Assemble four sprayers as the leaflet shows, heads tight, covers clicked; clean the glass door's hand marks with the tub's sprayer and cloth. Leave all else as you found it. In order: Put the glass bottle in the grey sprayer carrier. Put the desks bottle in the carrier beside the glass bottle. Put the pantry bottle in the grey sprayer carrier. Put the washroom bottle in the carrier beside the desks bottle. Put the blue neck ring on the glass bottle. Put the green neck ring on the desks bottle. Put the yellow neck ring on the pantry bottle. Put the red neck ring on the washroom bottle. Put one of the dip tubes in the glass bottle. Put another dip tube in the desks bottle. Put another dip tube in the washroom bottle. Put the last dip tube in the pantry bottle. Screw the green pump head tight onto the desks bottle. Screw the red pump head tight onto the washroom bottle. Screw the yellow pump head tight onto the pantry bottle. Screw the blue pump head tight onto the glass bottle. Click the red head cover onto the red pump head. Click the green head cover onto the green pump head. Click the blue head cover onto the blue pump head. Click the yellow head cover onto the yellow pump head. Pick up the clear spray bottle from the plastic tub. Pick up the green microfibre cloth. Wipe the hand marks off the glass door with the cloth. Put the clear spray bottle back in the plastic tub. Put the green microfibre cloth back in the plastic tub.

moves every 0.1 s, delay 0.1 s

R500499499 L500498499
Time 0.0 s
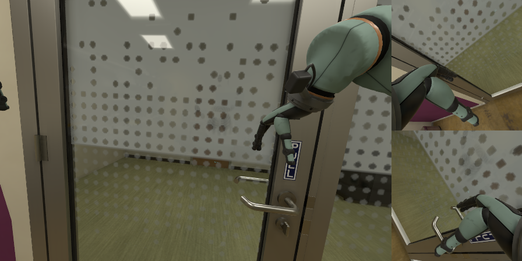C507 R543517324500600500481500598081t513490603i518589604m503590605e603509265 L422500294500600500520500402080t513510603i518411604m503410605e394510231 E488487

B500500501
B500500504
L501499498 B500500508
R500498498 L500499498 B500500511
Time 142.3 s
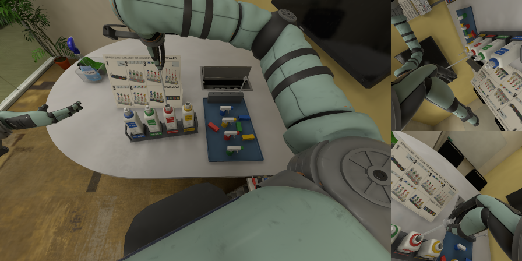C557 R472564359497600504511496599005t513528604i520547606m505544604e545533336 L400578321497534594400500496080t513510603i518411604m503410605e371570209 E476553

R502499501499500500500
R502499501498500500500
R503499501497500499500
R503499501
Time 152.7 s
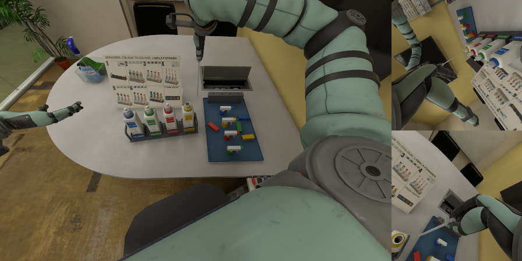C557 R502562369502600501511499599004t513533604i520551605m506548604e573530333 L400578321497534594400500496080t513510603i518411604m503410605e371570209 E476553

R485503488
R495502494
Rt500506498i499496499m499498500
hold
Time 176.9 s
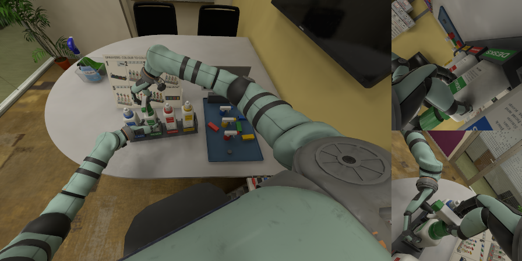C557 R448604354501600502401501487014t512527604i520553604m506553605e538569333 L448632351513524596401500513050t513492604i517429605m503430605e408610242 E476553

R499499500
R499499501t502510497m499497499
hold
R500498500
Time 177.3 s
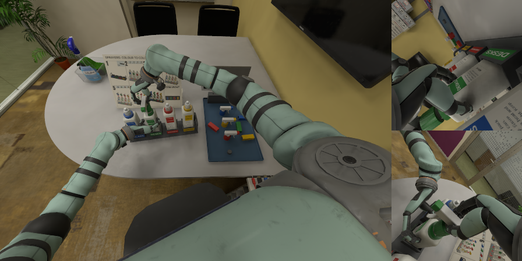C557 R448603354501600501401501487014t513526604i520553604m506553605e538569333 L448632351513524596401500513050t513492604i517429605m503430605e408609242 E476553

R501498501
R500500500
R500501500
R500502500
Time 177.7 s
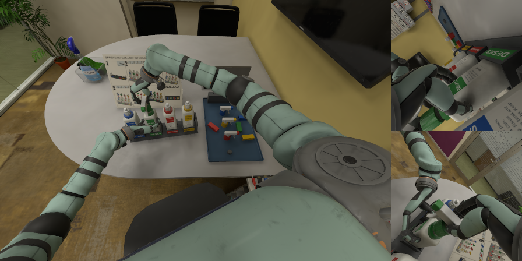C557 R448603354501600501401501487014t513526604i520553604m505553605e538569333 L448632351513524596401500513050t513492604i517430605m503430605e408609242 E476553

R501502499
hold
Lt503462489
R501502500
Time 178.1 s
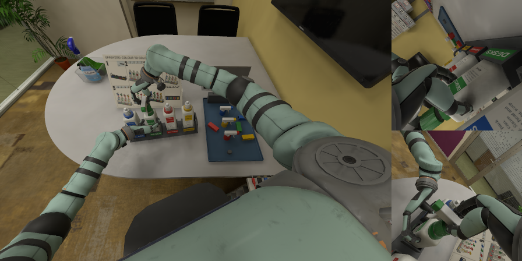C557 R448604354501600501401501487014t513527604i520553604m505553605e538569333 L448632351513524596401500513050t513493604i517430605m503430605e408610242 E476553

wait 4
R501502499
hold
R500500501
hold
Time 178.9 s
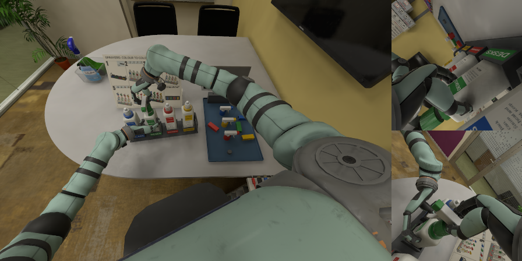C557 R448604354501600502401501487014t513527604i520553604m505553605e538569333 L448632351513524596401500513050t513492604i517430605m503430605e408610242 E476553

R501501500
hold
R501502500
hold
hold
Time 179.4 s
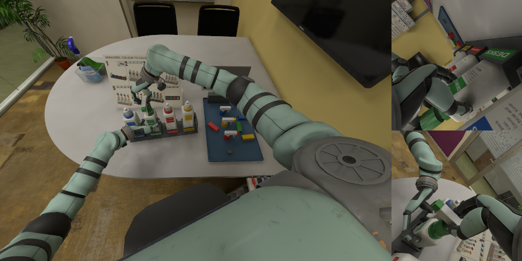C557 R448604354501600501401501487014t513527604i520553604m505553605e538569333 L448632351513524596401500513050t513492604i517430605m503430605e408610242 E476553

R501501502
R501501501
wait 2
R501502500
hold
R501502501
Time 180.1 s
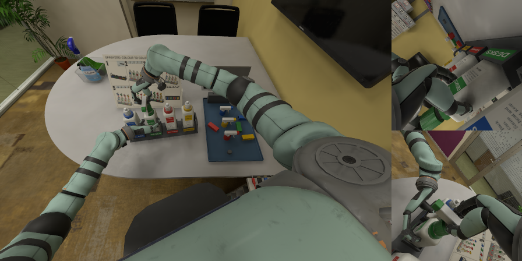C557 R448604354501600501401501487014t513527604i520553604m505553605e538569333 L449632351513524596401500513050t513492604i517430605m503430605e408610242 E476553

R502501502
R502501500t500509498m500496499
Lt502462490
hold
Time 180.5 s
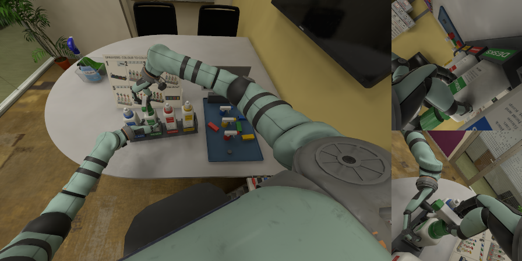C557 R449604354501600501401501487014t513527604i520553605m505554605e538569333 L449632351513524596401500513050t513492604i517430605m503430605e408610242 E476553

R501502500
hold
R502501501
R502500503
hold
R502500501
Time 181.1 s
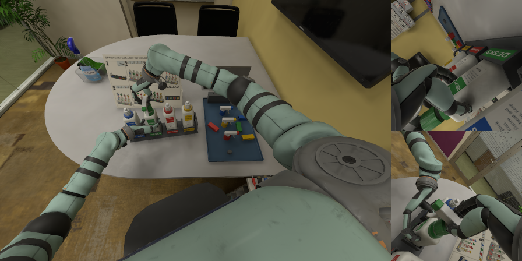C557 R449603355501600501401501487014t513527604i520553605m505554605e538569333 L449632352513524596401500513050t512492604i517430605m503430605e408610242 E476553

R502500500
R502500499
R502501499
R501502500
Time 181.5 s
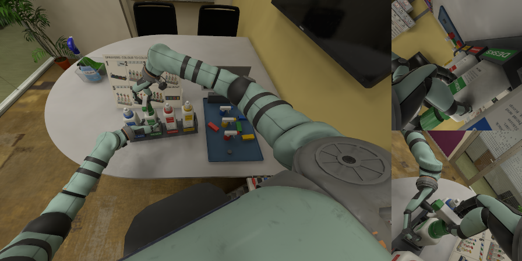C557 R449603354501600501401501487014t513527604i520554605m505554605e539569333 L449632351513524596401500513050t512492604i517430605m503430605e408610242 E476553

R501502500
hold
R502501501
R503500501
R503500500
R502499499
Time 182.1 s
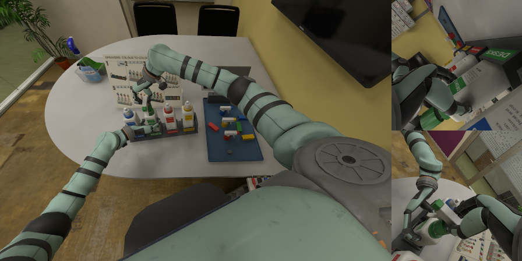C557 R449603355501600501401501487014t513527604i520554605m505554605e539569333 L449632351513524596401500513050t512492604i517429605m503429605e408610242 E476553

R501500499 Lt504462490
R500501499
R501502499
R501502500
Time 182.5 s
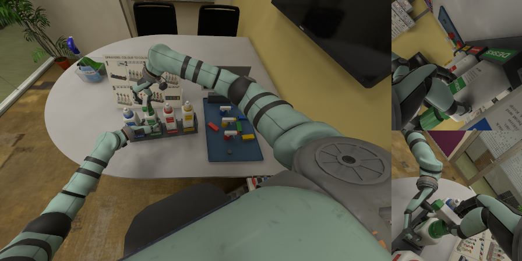C557 R450603354501600501401501487014t513527604i520554605m505554605e539569333 L449632351513524596401500513050t511492604i517429605m503429605e408610242 E476553

R501502500
R502502499
R502501498
R502501498
R501500498
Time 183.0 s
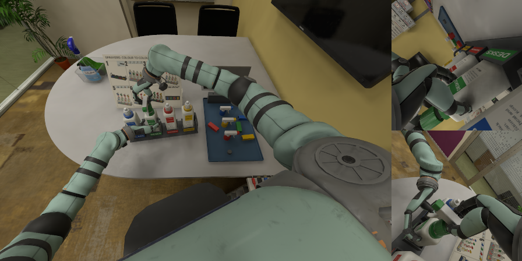C557 R450604354500600502401501487014t513527604i520554605m505554605e539569333 L449632351513524596401500513050t512492604i517429605m503429605e408610242 E476553

R500499497
R501500497 Lt505462490
R500499498
R500499498
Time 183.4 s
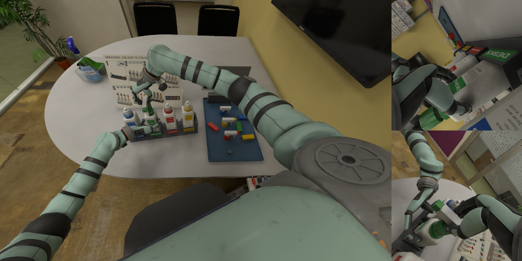C557 R450603353501600502401501487014t512527604i520554605m505554605e540569333 L449632351513524596401500513050t512492604i517429605m503429605e408610242 E476553

R500500497
R500501498
hold
R501502499
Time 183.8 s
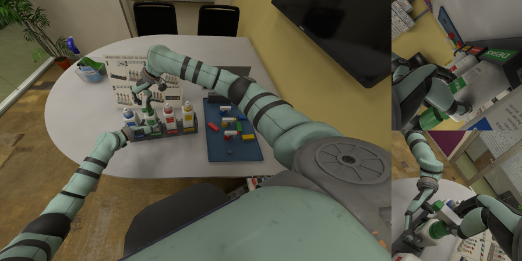C557 R449603353501600502401501487014t512527604i520554605m505554605e539569333 L449632351513524596401500513050t512492604i517429605m503429605e408610242 E476553

hold
R501500499
R500500499
R499500499
R499499498
R499499499
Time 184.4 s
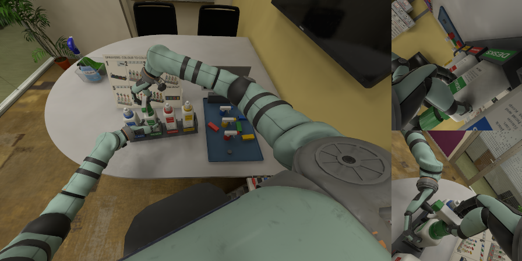C557 R449603353501600502401501487014t512527604i520553605m505554605e539569333 L449632351513524596401500513050t512492604i517429605m503430605e408610242 E476553

R499499499
R499498499
R498499499
R499500500
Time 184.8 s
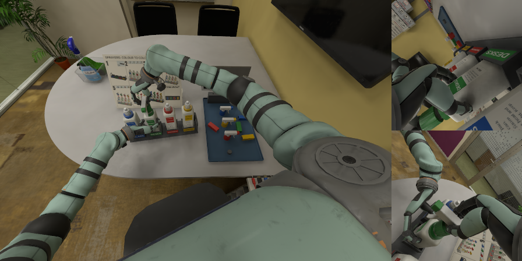C557 R448603353501600501401501487014t512527604i520553605m505553605e538569333 L448632351513524596401500513050t513492605i517429605m503430605e408610242 E476553

hold
R501501499
Rt502510497m500496498
hold
R500501499
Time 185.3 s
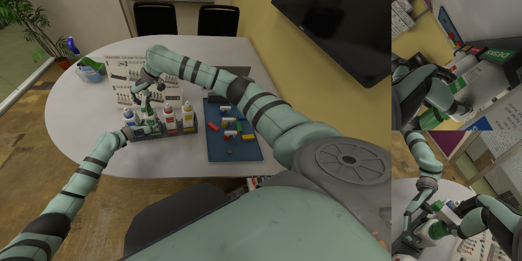C557 R448603353501600502401501487014t513527604i520553604m505553604e538569333 L448632351513524596401500513050t513492605i517429605m503430605e408610242 E476553

hold
hold
R500499499
hold
hold
R501499499
hold
hold
R500499499
hold
R501499499
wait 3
Rt502508498i499497500
Rt501503500i500499500m500499500
Rt500499500i500501500m500501500
R500499499t500499500
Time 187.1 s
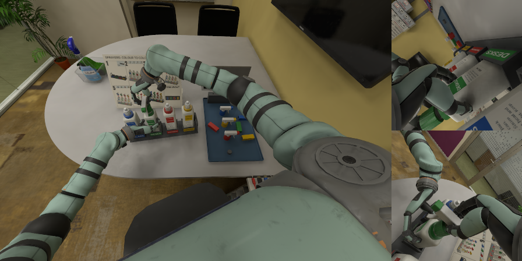C557 R448603353501600501401501487016t512525605i520554605m505554605e538569333 L449632351513524596401500513050t513492605i517429605m503430605e408610242 E476553

Rt500498500i500502500m500502500
Rt500498500i500503500m500503500
Rt500494500i500506500m500506500
Rt501487499i500512500m500511500
Rt501486500i500512501m500511501
Rt500491500
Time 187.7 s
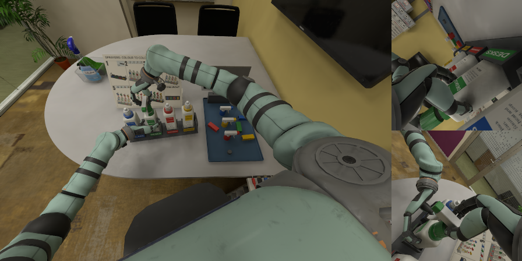C557 R448603353501600501401501487028t512519604i520560605m505560605e538569333 L449632351513524596401500513050t513492605i517429605m503430605e408610242 E476553

Ri500504500m500504500
Rm500502500
hold
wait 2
R502498498500502503500
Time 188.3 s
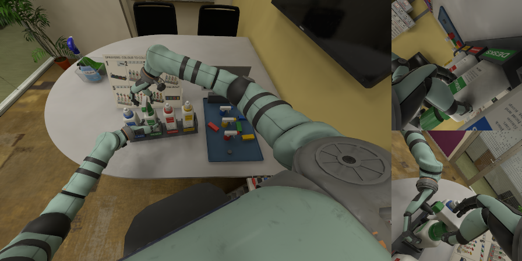C557 R448603353501600501401501487046t513510604i520568605m505568605e538569333 L449632351513524596401500513050t513492605i517429605m503430605e408610242 E476553

R503498496500505508500
R505496492499510517500
R508492489499514524500
R509491488500514524500
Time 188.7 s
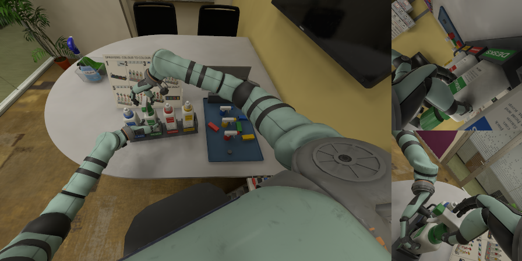C557 R449603352492600502401492493046t513510604i520568605m505568605e546574332 L449632351513524596401500513050t513492605i517429605m503430605e408610242 E476553

R506492489500512521500
R490495487500511513500 Lt503462490m501512498
R473498486500512505500
R464499495500513502500
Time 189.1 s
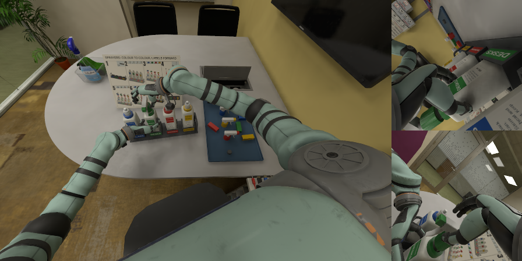C557 R448600347460591507410459515046t512510604i520568605m505568605e556587327 L448632351513524596401500513050t512492605i517429605m503430605e407610242 E476553

R464499508500513501500
R471499521500513500500t501501500
R481499532500513500500
R496499537501513500500
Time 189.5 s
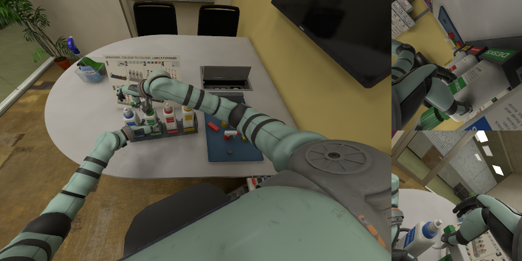C557 R434600351461591514415458532047t513509604i520568605m505568605e541589324 L449632351513524596401500513050t512492605i517429605m503430605e408610242 E476553

R510499537501513500500
R524499530501513500500
R534499521501512500500t499501500
R538499507501512500500t498500500
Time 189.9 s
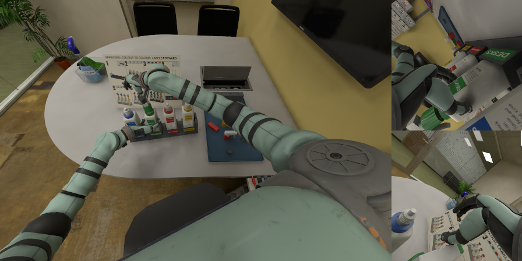C557 R437600366465591522423458548045t514510605i520568605m505568605e539588325 L449632351513524596401500513050t512492605i517429605m503429605e408610242 E476553

R538499492500512500500
R530499478500509500500
R519500468500506500500
R504500463t500498500
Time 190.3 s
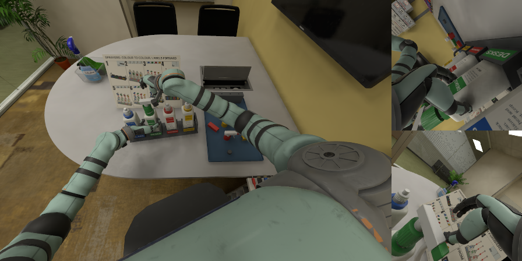C557 R453600365468591528432458560044t512512604i520568605m505568605e550596321 L449632351513524596401500513050t512492605i517429605m503429605e408610242 E476553

R490499462
R477499469500500499500
R468500479t501498500
R464500494
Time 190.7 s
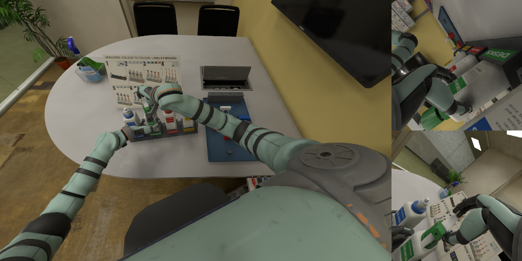C557 R450600350469591529434458562046t511510604i520568605m505568605e545602315 L449632351513524596401500513050t512492605i517429605m503430605e408610242 E476553

R464499508
R472498521t502500500
R483498531t502501500
R497498536t501502500
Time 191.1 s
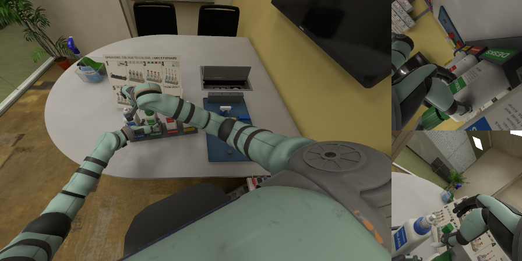C557 R436601351470591528433459562048t512508604i520568605m505568605e532597316 L449632351513524596401500513050t512492605i517429605m503430605e408610242 E476553

R511498536
R525499529t499503500
R534499519
R538499504e534505504 Lt505462489
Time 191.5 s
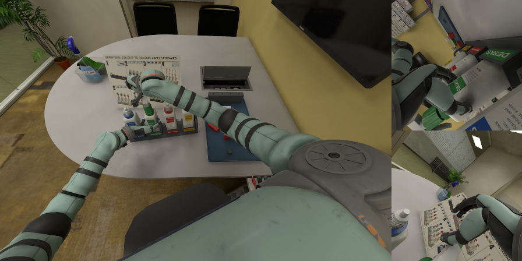C557 R438601368470591528433458562046t514510604i520568605m505568605e535592321 L449632351513524596401500513050t512492605i517429605m503429605e408610242 E476553

R537499489e535509499
R529499476t499499500
R518499467t499499500
R503499463
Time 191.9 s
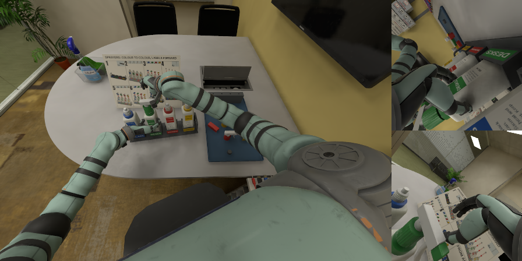C557 R453601364469591529434458562044t513512604i520568605m505568605e549596320 L449632351513524596401500513050t512492605i517429605m503429605e408610242 E476553

R490499463t499498500
R482500471t500498500
R480499482
R481499490t503498500
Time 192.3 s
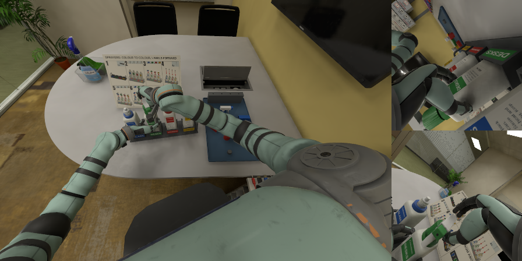C557 R451601350469591529434458562045t510511604i520568605m505568605e547602315 L449632351513524596401500513050t513492605i517429605m503430605e408610242 E476553

R484499494
R490499496t508500501
R497499498t510501501
R512498504t511502501
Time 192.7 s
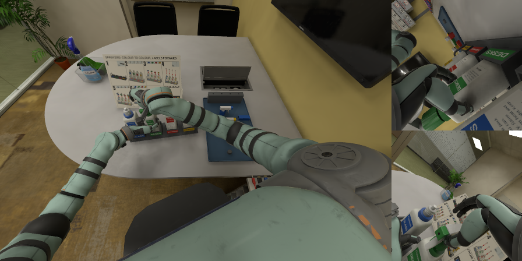C557 R445601348470591529433458562048t506508604i520568605m505568605e541602315 L448631351512524596401500513050t514493604i517430605m503431605e408610242 E476553

R525496509t512503501e524498505
R521496507t508503500
Rt500502500
Rt496500500
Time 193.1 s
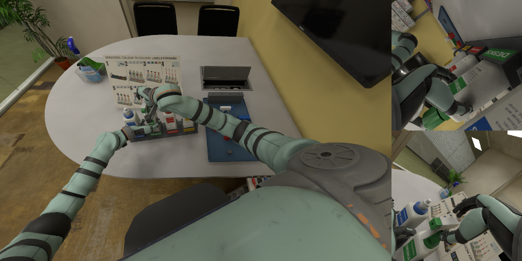C557 R451600350469591529434458562046t517510605i520568605m505568605e547601316 L449632351513524596401500513050t513493604i517430605m503431605e408610242 E476553

Rt495500500
hold
R501498500
L501498499
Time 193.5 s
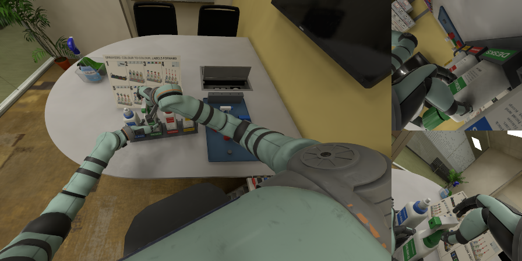C557 R451600350469591529434458562046t513510605i520568605m505568605e548601316 L449632351513524596401500513050t513493604i517430605m503430605e408610242 E476553

hold
R500499499
hold
R502497499500499500500 L500499499t502474495i500515498m500507498
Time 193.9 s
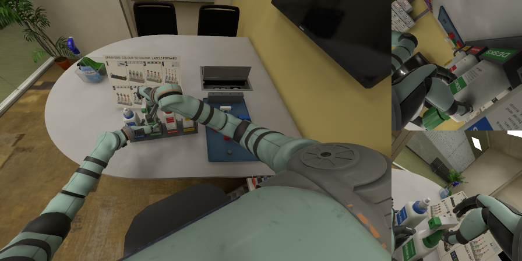C557 R451600350469591529434458562046t513510605i520568605m505568605e548601316 L449632351513524596401500513050t513493604i517430605m503430605e408609242 E476553

R505494499500497499500 Lt500494500i500504500m500502500
R510493499501493498500t500504500i500496500m500496500 Lt500501500i500499500m500499500
R522498498502486497500t500505500i500495500m500495500 Lt500501500i500499500m500499500
R534505498502478496500i500495500m500495500 Lt500501500i500499500m500499500
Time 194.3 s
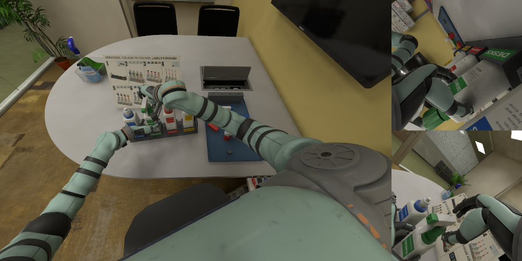C557 R455599350469591527428459555043t513512605i520567605m505567605e551600317 L449632351513524596401500513055t513496604i517428605m503429606e408609242 E476553

R542513498502472494500t500504500i500495500m500495500 L501498499t500501500i500499500m500498500
R547519498502468493500t500505499i500498500m500497499 Lt500506499i500494500m500494500
R549521497502467493500t499500500m500499500e555465502 L501497498t500510499i500488499m500487499
R549521498502468493500t500504499i500498500m500497499e542471498 L501497494i500488500m500489500
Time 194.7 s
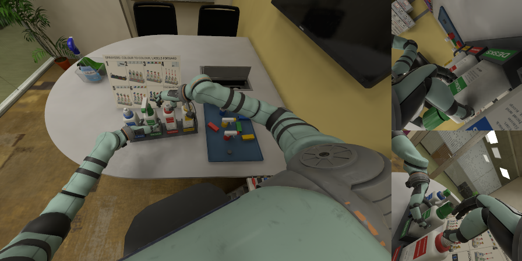C557 R473606349469593517408466517032t513517604i520562605m505561605e575589321 L449632351513524596401500513062t513499604i517424605m503424606e408609242 E476553

R548520498502468493500t501515497i499492499m500492498e529480496 L502498485t500504501i500494500m500495500
R548520498502467493500t500501500i500499500m500499500e518490495 L504498477t500499501i500501500m500501500
R547520497502467493500m500502501 L507498473i500505500
R547521496502467493500 L514499475i501499499
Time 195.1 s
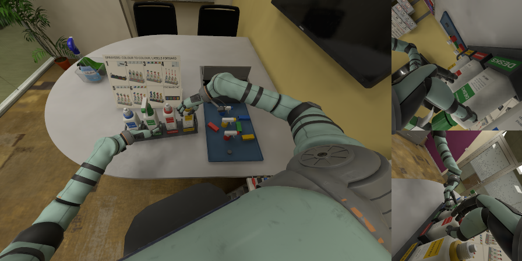C557 R495616348473596507408476469021t513524603i520558605m505557604e590580319 L450631344513524596401500513075t513505604i517418606m503417605e405610237 E476553

R547521497503467492500 L528499487
R547521497503467492500 L539499499i501495498
R548521497502466492500 L543499506
R548521497502467491500 L539499511e514499523
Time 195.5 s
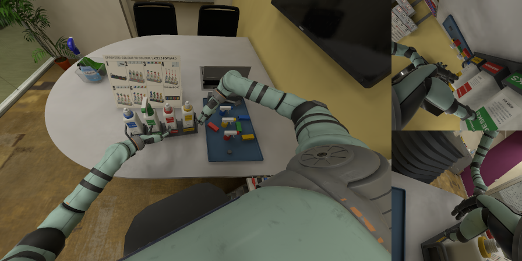C557 R516625347481598500433487427030t512518604i520561605m505561605e592578318 L464632340513524596401500513072t513504605i518419607m503418605e406612234 E476553

R547522496503467491500 L523499515
R546521496503467492500 L507498519
R544519496503468492500 L498498521
R539517496503472492500 L495498521
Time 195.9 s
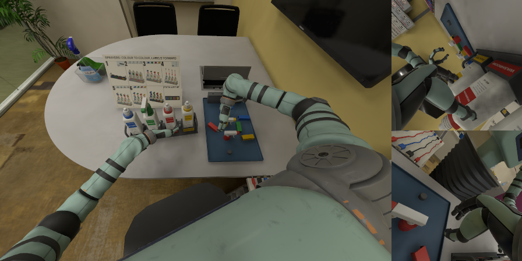C557 R537635345493600498475496403030t512518604i520561605m505561605e592576319 L472632348513524596401500514072t513504605i518419607m503418605e412611243 E476553

R529513496502480494500 L496498517
R519508497501487496500 L497498511t500497500i500497499m500504500
L499499504t500491500i500503499m500509500
R502499499501498499500 Lt500489500i500505499m500512500
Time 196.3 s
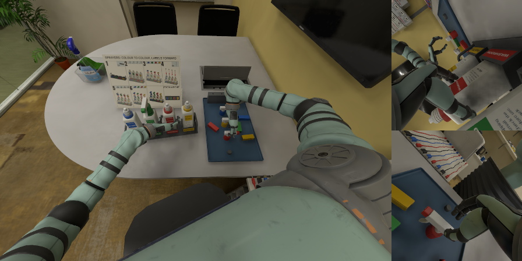C557 R549641344499600499502499400030t512518604i520561605m505561605e593576318 L471632355513524596401500514070t513502605i518419607m503420605e416610249 E476553

Lt500489500m500512500
Lt500497500i500506499m500505500
Lt500502500i500509499m500499500
Li500505500
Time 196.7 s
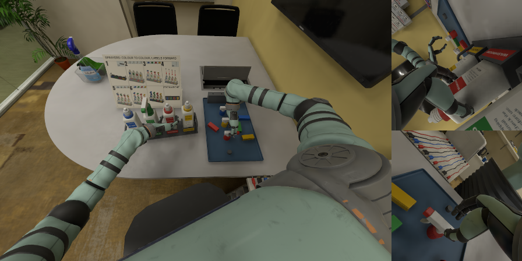C557 R549641344500600500503500400030t512518604i520561605m505561605e593576319 L471632355513524596401500513057t513497605i518426606m503427606e417610249 E476553

Lt500488500i500502500m500504499
Lt501471497i500509500m500509498
Lt502459491i499519498m501514497
Li499522498
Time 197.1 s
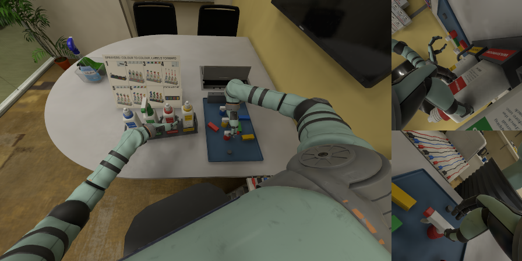C557 R549641344500600500503500400030t512518604i520561605m505561605e593576319 L471632355513524596401500513054t513494605i518427605m503428605e417610249 E476553

Lt503463490i499524496m501516497
Li499524496m500517497
hold
Lt503464490
L499499499
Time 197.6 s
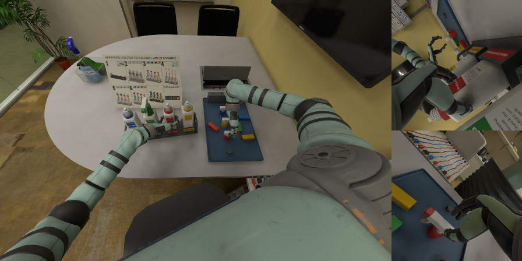C557 R549641344500600500503500400030t512518604i520561605m505561605e593576318 L471632355513524596401500513050t513492605i517429605m503429605e417610249 E476553

L499500499
L500500498
R499499499
hold
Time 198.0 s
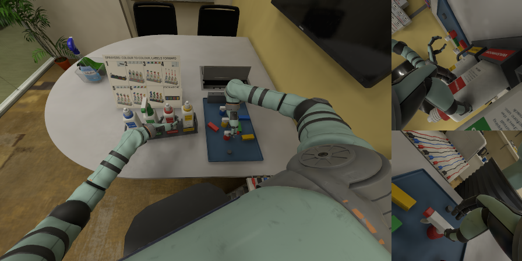C557 R549641345500600500503500400030t512518604i520561605m505561605e593576319 L471632356513524596401500513050t512492605i517429605m503429605e417610249 E476553

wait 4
R499498498
hold
hold
R499504499
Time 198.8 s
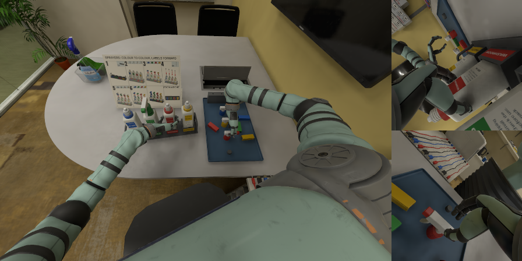C557 R549641344500600500503500400030t512518604i520561605m505561605e593576319 L471632355513524596401500513050t512492605i517429605m503429605e417610249 E476553

R499511499
R500513499
R500512499t500503500i500498500m500497500
R499506499t500508500i500492500m500491500
